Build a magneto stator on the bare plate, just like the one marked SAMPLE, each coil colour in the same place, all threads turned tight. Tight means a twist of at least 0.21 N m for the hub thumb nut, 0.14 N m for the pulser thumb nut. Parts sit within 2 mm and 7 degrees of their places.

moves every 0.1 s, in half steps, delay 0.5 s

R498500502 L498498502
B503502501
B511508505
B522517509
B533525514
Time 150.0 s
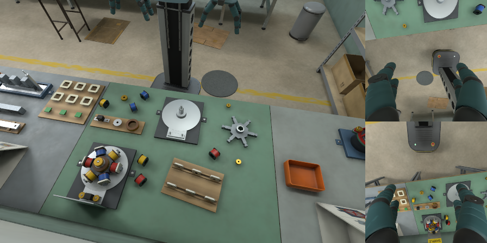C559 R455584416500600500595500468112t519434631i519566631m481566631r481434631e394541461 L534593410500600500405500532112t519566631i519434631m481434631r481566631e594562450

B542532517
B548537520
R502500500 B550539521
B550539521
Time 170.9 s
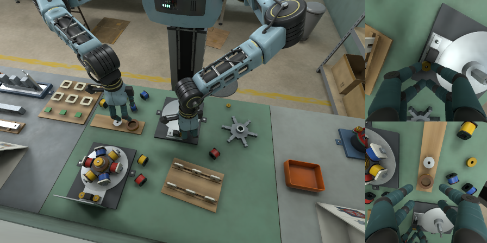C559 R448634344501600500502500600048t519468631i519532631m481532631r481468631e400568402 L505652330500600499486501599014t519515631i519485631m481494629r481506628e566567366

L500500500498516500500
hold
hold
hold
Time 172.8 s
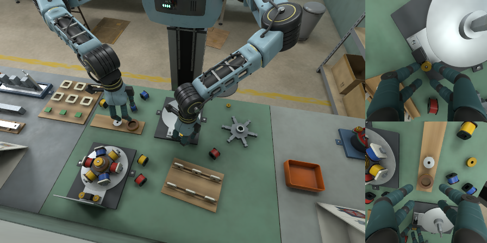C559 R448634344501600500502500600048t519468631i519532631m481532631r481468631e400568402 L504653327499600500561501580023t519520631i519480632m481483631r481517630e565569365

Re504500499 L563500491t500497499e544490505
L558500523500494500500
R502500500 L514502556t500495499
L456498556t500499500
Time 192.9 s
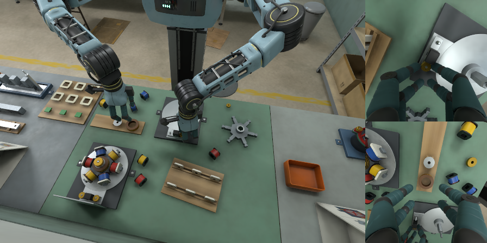C559 R448634344501600500502500600048t519468631i519532631m481532631r481468631e400568402 L504653331500600500475500597015t519515631i519484630m481492629r481506629e567569366

L501498485500598500500
L498498482498618500500e485508497
L497498484498604500500e487506498
L502498489498566500500e494504499
Le496504499
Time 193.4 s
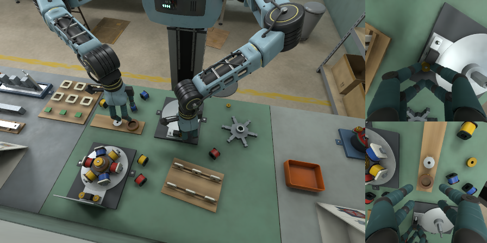C559 R448634344501600500502500600048t519468631i519532631m481532631r481468631e400568402 L504653331500600500478500597013t519514630i519485630m481494628r481504628e567569366

L507498496500510502500
hold
L506498499500500500500
Lt499484493i501523489m500519489r500481489
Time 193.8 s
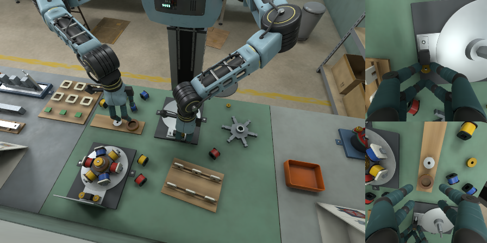C559 R448634344501600500502500600048t519468631i519532631m481532631r481468631e400568402 L503653328500600500539500592011t520513630i519486629m481494628r481504628e565570365

Lt500494498i500508497m500507497r500493497
Lt500501500i500499500m500499500r500501500
Lt500503500i500497500m500497500r500503500
Lt500505500i500496500m500495500r500505500
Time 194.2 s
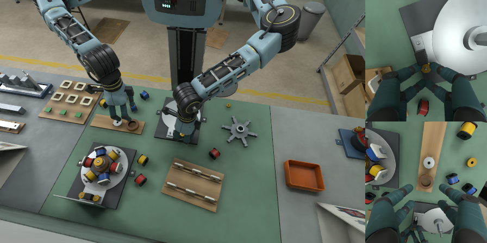C559 R448634344501600500502500600048t519468631i519532631m481532631r481468631e400568402 L503653328500600500547500588012t520513630i519485630m481494628r481504628e565571365

Lt499506500i500494500m500491501r500511501
Li500496501m500490502r500512502
Lt499501501i500499501m500492502r500510502
L500498502500494500500
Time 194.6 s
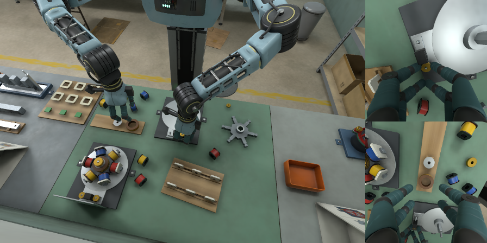C559 R448634344501600500502500600048t519468631i519532631m481532631r481468631e400568402 L504653328500600500547500588017t520516631i519483630m481491629r481506628e565570365

L501500506500468500500m500497501r500504501
L502500512500438500500t499500500
L503500516500414500500e504494499
L504498518500410500500e504490501
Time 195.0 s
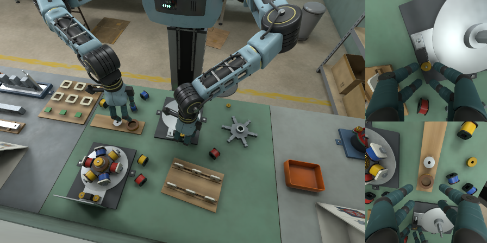C559 R448634344501600500502500600048t519468631i519532631m481532631r481468631e400568402 L504653328500600500546500589027t519521631i519478631m481482630r481517630e565570365

L503498514500434500500
L502498510500464500500
hold
hold
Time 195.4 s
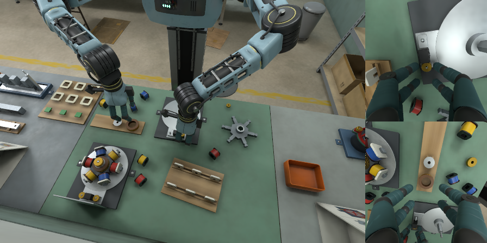C559 R448634344501600500502500600048t519468631i519532631m481532631r481468631e400568402 L504653329500600500521500598026t519521631i519479631m481480631r481521631e566570366

hold
hold
hold
L502498500t500494500i500505500m500505500r500496500
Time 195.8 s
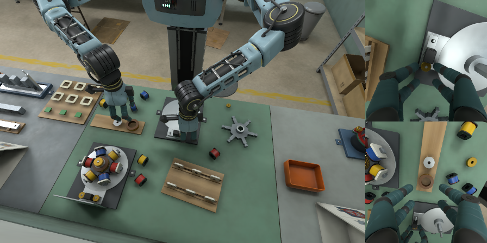C559 R448634344500600500502500600048t519468631i519532631m481532631r481468631e400568402 L505653330500600500492500600026t518521631i519479631m481480631r481521631e566569366

hold
Lt500494500i500505500m500505500r500495500
Lt500499500i500505500m500505500r500496500
Li500505500m500505500r500496500
Li500500499m500505500r500496500
Li500499499r500496500
Lt500497499i500502499m500501499r500499500
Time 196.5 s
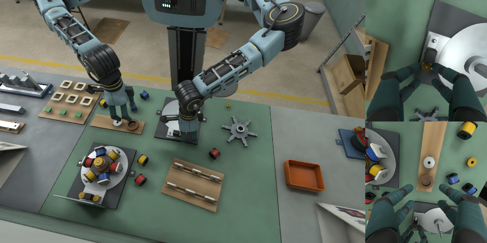C559 R448634344501600500502500600048t519468631i519532631m481532631r481468631e400568402 L505653330500600500492500600018t518517632i519483631m481483631r481518631e566569366

Lt500489496i500516495m500513494r500488495
Lt500481491i500528487m500524486r500477487
L500498502500502500500t500475487i500534479m500529480r500471481
L500498500500516500500t500476488i500533480m500525483r500475483
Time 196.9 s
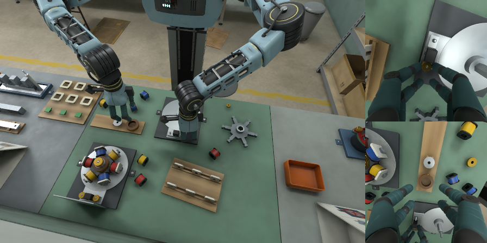C559 R448634344501600500502500600048t519468631i519532631m481532631r481468631e400568402 L505653330500600500492500600017t518518632i519484631m481489631r481513631e566569366

L499498496500530500500
L499498496500528500500m500524484r500476484
hold
hold
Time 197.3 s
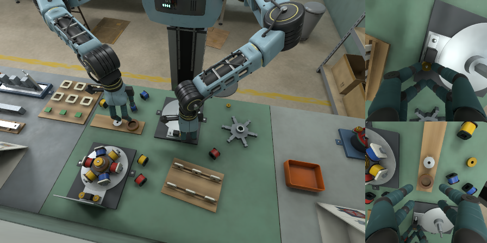C559 R448634344501600500502500600048t519468631i519532631m481532631r481468631e400568402 L505653330500600500492500600013t518516631i519486631m481496628r481507628e566569366

hold
hold
Lt500488495i500518492m500513493r500487493
Lt501500500i500501500m500499500r500499500
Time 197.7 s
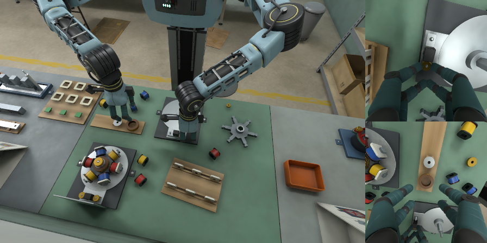C559 R449634344500600500502500600048t519468631i519532631m481532631r481468631e400568402 L505653329500600500505500600012t518515630i519487631m481496628r481506628e566569366

Lt500502500i500498500m500498500r500502500
Lt500503500i500496500m500496500r500504500
Lt500505500i500494500m500490501r500509501
Lt500505500m500489502r500510502
Lt500503500m500490502r500509502
Lt500499500m500493502
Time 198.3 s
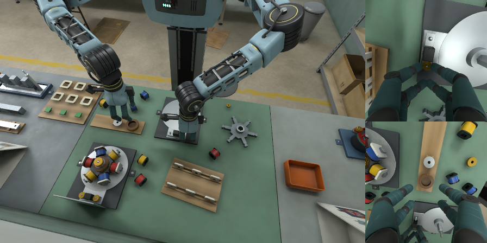C559 R448634344500600500502500600048t519468631i519532631m481532631r481468631e400568402 L505653329500600500506500600015t518517631i519485631m481495628r481507629e566569366

L503498505500486500500
L502498510500460500500m500497501r500502501
L500498510500450500500m500498500
L500498508500460500500r500501500
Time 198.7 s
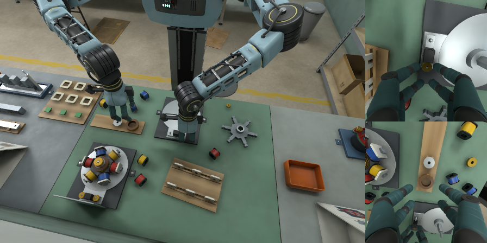C559 R448634344501600500502500600048t519468631i519532631m481532631r481468631e400568402 L504653329500600500506500600026t518522631i519480631m481485630r481516630e566570366

hold
L501500504
hold
hold
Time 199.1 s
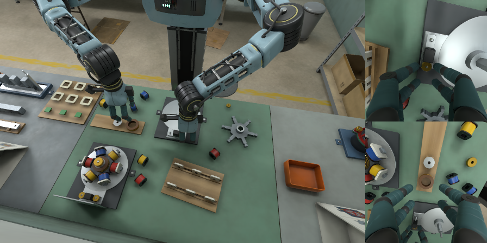C559 R448634344501600500502500600048t519468631i519532631m481532631r481468631e400568402 L505653330500600500494500600025t518521631i519479631m481480631r481520631e566569366

hold
L500500502498502500500t500495500i500506500m500505500r500495500
hold
Lt500495500i500506500r500495500
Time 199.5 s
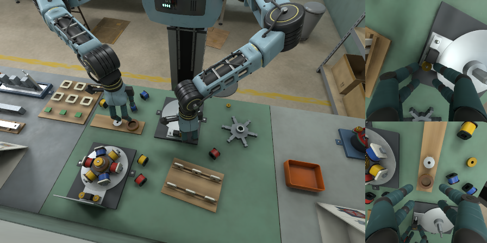C559 R448634344501600500502500600048t519468631i519532631m481532631r481468631e400568402 L505653330500600500481500598025t518521631i519479631m481479631r481521631e567569366

Lt501500500i500506500m500505500r500495500
Li500501500m500505500r500495500
Lt500501500r500495500
Lt500499500i500503499r500498500
L501498504t500490497i500516494m500511495r500489495
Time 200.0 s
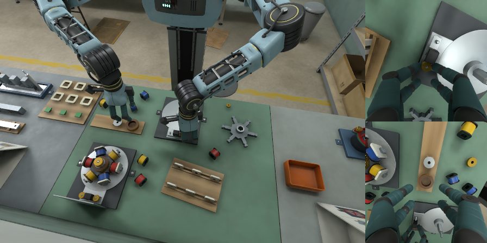C559 R448634344501600500502500600048t519468631i519532631m481532631r481468631e400568402 L505653331500600500482500598017t518517631i519484631m481483631r481516631e567569366

Lt500482492i500528486m500523487r500478487
Lt500477488i500535478m500529481r500471481
L500498502500502502500m500524484r500476484
L502498500500516502500i500535478r500476484
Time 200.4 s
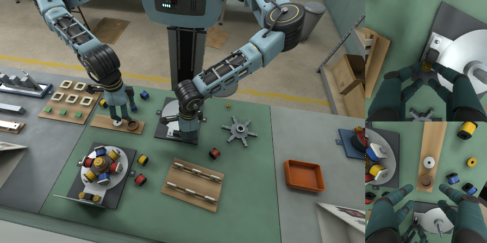C559 R448634344501600500502500600048t519468631i519532631m481532631r481468631e400568402 L505653330500600500482500598017t519518631i519484632m481488631r481511631e567569366

L502498498500530500500t500479490e496500499
L502498498500528500500
L500498500500518500500
L500496500
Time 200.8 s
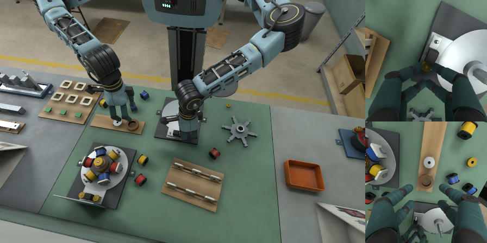C559 R448634344501600500502500600048t519468631i519532631m481532631r481468631e400568402 L505653331500600500482500598012t519515630i519486631m481495628r481505628e567569366

hold
hold
L500498502
L500498500500510500500
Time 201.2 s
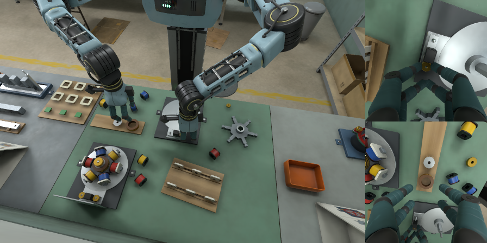C559 R448634344501600500502500600048t519468631i519532631m481532631r481468631e400568402 L505653330500600500495500600012t520515630i519486631m481495628r481505628e567569366

L500498498500526500500
L500498498500532500500
L500498498
hold
hold
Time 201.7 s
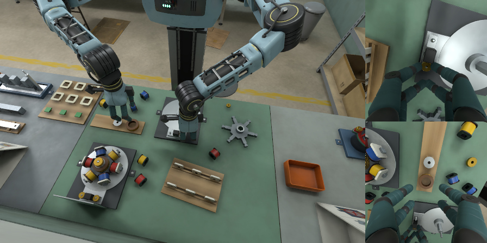C559 R448634344501600500502500600048t519468631i519532631m481532631r481468631e400568402 L505653330500600500497500600012t520515630i519486631m481495628r481505628e567569366

hold
L500498500500512500500
L500498498500522500500
L500498500500522500500
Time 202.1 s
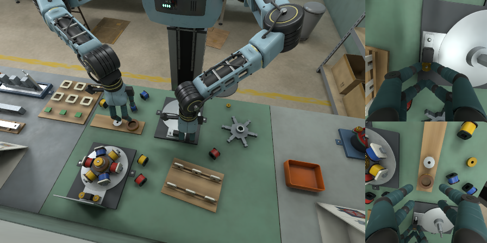C559 R448634344500600500502500600048t519468631i519532631m481532631r481468631e400568402 L505653329500600500511500599013t520515630i519486631m481495628r481505628e566570366

L500498500
hold
hold
Lt498479490i501535478
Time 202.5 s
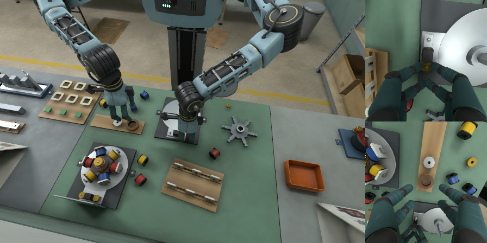C559 R448634344500600500502500600048t519468631i519532631m481532631r481468631e400568402 L505653329500600500516500599013t520515630i519486631m481495628r481505628e566570366

Li501535478
Lt499489495i501519491m500513493r500487493
Lt501500500i500499500m500499500r500499500
Lt501502500i500498500m500498500r500502500
Lt500503500i500496500m500496500r500504500
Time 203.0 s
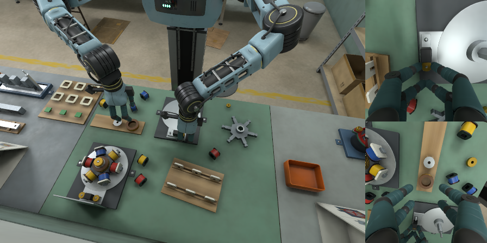C559 R448634344500600500502500600048t519468631i519532631m481532631r481468631e400568402 L505653329500600500521500598013t520515630i519486631m481495628r481505628e566570366

hold
Lt500502500
Lt499500500i500498500m500495501r500506501
Lm500493502r500508502
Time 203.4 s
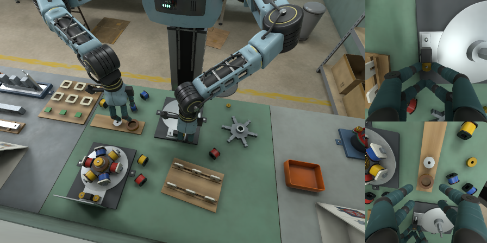C559 R448634344501600500502500600048t519468631i519532631m481532631r481468631e400568402 L505653329500600500521500598016t520517631i519485632m481493628r481506628e566570366

R491492506 L505482505500502500500m500493502r500508502
R474478513 L510456508500508500500m500494502r500506502e517474505
R459480519 L531436522500528502500t500502500i500498499m500495501r500505501e542460508
R452500524498498502500 L562432544500556500500t500502501m500496501r500504501
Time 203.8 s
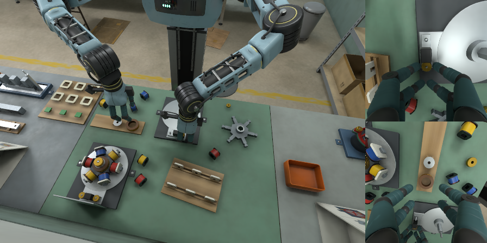C559 R448634344501600500502500600048t519468631i519532631m481532631r481468631e400568402 L505653329500600500521500598022t520519630i519481632m481489628r481510628e566570366

R459516521 L589444563500582500500i500499500
R476516513 L606464576500596500500
R491506506500500500500 L613484581500604500500e619490553
L613498585502606500500e615496562
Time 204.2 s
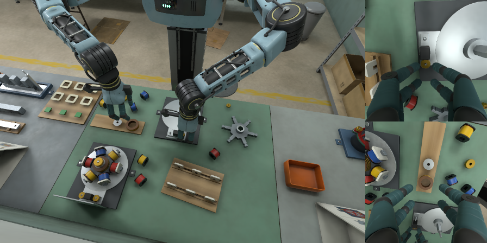C559 R445632345501600500502500600048t519468631i519532631m481532631r481468631e397567404 L506648330500600500526500596023t519519630i519480631m481482630r481518631e569567366

L610510588502608498500e606502568
L607518592502606498500
L602530591502602498500
L596540589502596498500
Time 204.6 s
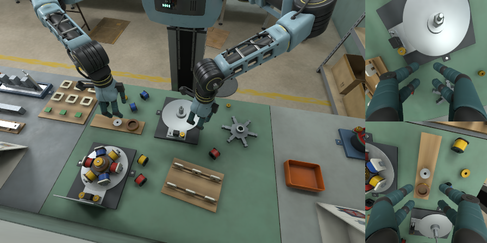C559 R440634347500600500501500600048t519468631i519532631m481532631r481468631e394568408 L521641340499600499569502572026t519521631i519479631m481480631r481520631e588562372

L578548574502580498500
R500500502 L554552552502556498500
L529542531502532498500
L511526514
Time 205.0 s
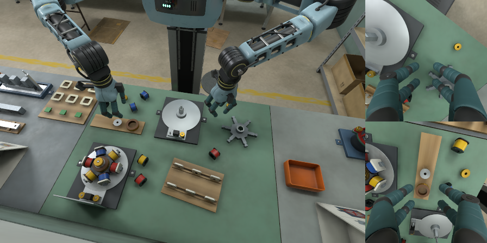C559 R440634347500600500501500600048t519468631i519532631m481532631r481468631e394568408 L539643355499600499598501521026t519521631i519479631m481479631r481520631e606564385

hold
hold
hold
hold
